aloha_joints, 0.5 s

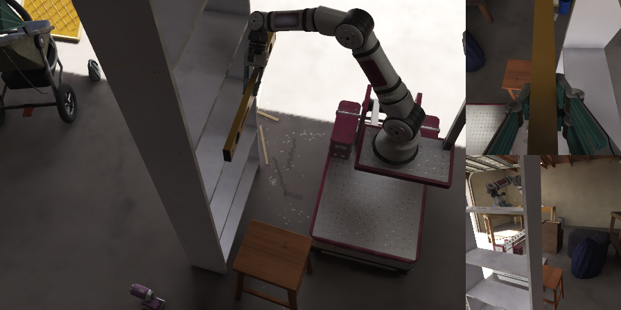R joints 107 31 3 82 -142 -81 -115, 276 -551 1153, 65 0 -76, 0 -100 1, 24. Torso joints 424. Camera 1365 -167 2494, -50 -23 -84, -29 95 -8
[1.872, 0.534, 0.059, 1.436, -2.477, -1.415, -2.014, 0.20, 0.424]

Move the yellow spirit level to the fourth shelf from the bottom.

[1.789, 0.528, -0.038, 1.447, -2.430, -1.422, -2.033, 0.00, 0.445]
